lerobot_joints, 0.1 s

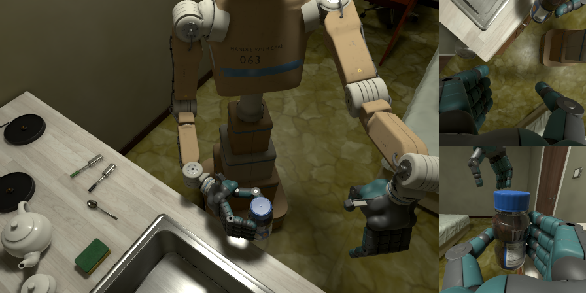R joints 0 8 94 96 -42 3, 579 -118 107, 74 68 1, 68 -74 2, 68, tips 0 -51 180, 43 42 183, 14 43 183, -14 42 183, -43 42 183. L joints 73 11 42 -157 111 -165, 701 128 236, 0 -11 -99, -100 1 0, 101, tips 0 65 180, 43 -62 184, 14 -62 184, -14 -62 184, -43 -62 184. Torso joints 638. Camera 964 -289 1027, -60 9 -80, 16 99 -1
{"right_j1.pos": -0.2, "right_j2.pos": 8.5, "right_j3.pos": 93.6, "right_j4.pos": 95.9, "right_j5.pos": -42.2, "right_j6.pos": 2.7, "right_grip.pos": 44, "right_thumb_x.pos": 0.0, "right_thumb_y.pos": -51.5, "right_thumb_z.pos": 179.8, "right_index_x.pos": 42.7, "right_index_y.pos": 42.4, "right_index_z.pos": 183.4, "right_middle_x.pos": 14.2, "right_middle_y.pos": 42.5, "right_middle_z.pos": 183.4, "right_ring_x.pos": -14.2, "right_ring_y.pos": 42.4, "right_ring_z.pos": 183.4, "right_little_x.pos": -42.7, "right_little_y.pos": 42.4, "right_little_z.pos": 183.4, "left_j1.pos": 73.3, "left_j2.pos": 10.8, "left_j3.pos": 42.4, "left_j4.pos": -156.6, "left_j5.pos": 111.0, "left_j6.pos": -164.8, "left_grip.pos": 64, "left_thumb_x.pos": 0.0, "left_thumb_y.pos": 64.8, "left_thumb_z.pos": 180.3, "left_index_x.pos": 42.7, "left_index_y.pos": -61.7, "left_index_z.pos": 183.6, "left_middle_x.pos": 14.2, "left_middle_y.pos": -61.7, "left_middle_z.pos": 183.6, "left_ring_x.pos": -14.2, "left_ring_y.pos": -61.7, "left_ring_z.pos": 183.6, "left_little_x.pos": -42.7, "left_little_y.pos": -61.7, "left_little_z.pos": 183.6, "t1.pos": 638.2}

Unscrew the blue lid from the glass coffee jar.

{"right_j1.pos": 8.6, "right_j2.pos": 5.5, "right_j3.pos": 84.0, "right_j4.pos": 91.5, "right_j5.pos": -48.8, "right_j6.pos": 2.1, "right_grip.pos": 34, "right_thumb_x.pos": 0.0, "right_thumb_y.pos": -25.7, "right_thumb_z.pos": 175.7, "right_index_x.pos": 42.7, "right_index_y.pos": 32.0, "right_index_z.pos": 181.8, "right_middle_x.pos": 14.2, "right_middle_y.pos": 30.3, "right_middle_z.pos": 181.4, "right_ring_x.pos": -14.2, "right_ring_y.pos": 32.0, "right_ring_z.pos": 181.8, "right_little_x.pos": -42.7, "right_little_y.pos": 30.2, "right_little_z.pos": 181.4, "left_j1.pos": 73.3, "left_j2.pos": 10.8, "left_j3.pos": 42.5, "left_j4.pos": -156.5, "left_j5.pos": 111.1, "left_j6.pos": -164.8, "left_grip.pos": 64, "left_thumb_x.pos": 0.0, "left_thumb_y.pos": 64.4, "left_thumb_z.pos": 179.7, "left_index_x.pos": 42.7, "left_index_y.pos": -61.5, "left_index_z.pos": 182.8, "left_middle_x.pos": 14.2, "left_middle_y.pos": -61.5, "left_middle_z.pos": 182.8, "left_ring_x.pos": -14.2, "left_ring_y.pos": -61.5, "left_ring_z.pos": 182.8, "left_little_x.pos": -42.7, "left_little_y.pos": -61.5, "left_little_z.pos": 182.8, "t1.pos": 638.2}
